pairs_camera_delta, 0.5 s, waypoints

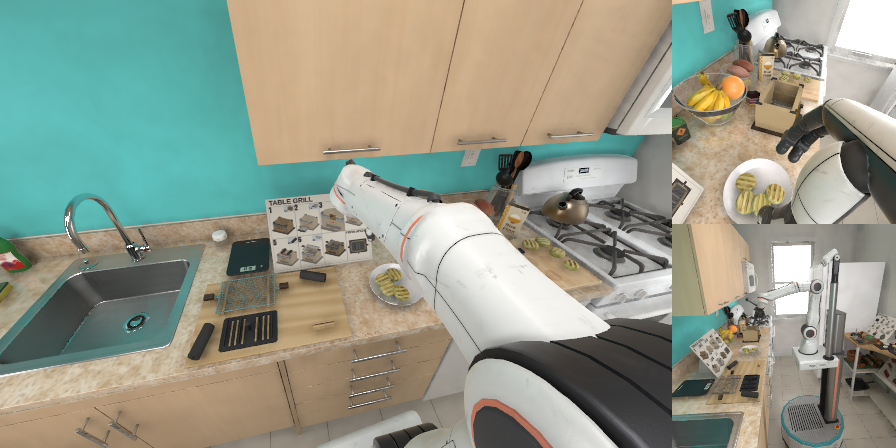R 152 33 725, -6 48 87, 99 -8 12, 74, tips 21 19 176, 33 114 178, 9 114 178, -14 57 94, -30 55 85. Base. Camera 760, 0 -81 -58

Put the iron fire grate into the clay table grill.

position x=-178 y=+89 z=+20 rotation rx=-10.4 ry=+0.2 rz=-2.5 grip=+1 thumb thumb_x=+0 thumb_y=+0 thumb_z=+0 index index_x=+0 index_y=+0 index_z=+0 middle middle_x=+0 middle_y=+0 middle_z=+0 little little_x=+0 little_y=+0 little_z=+0 | base forward=+0 left=+0 turn_left=+0.0
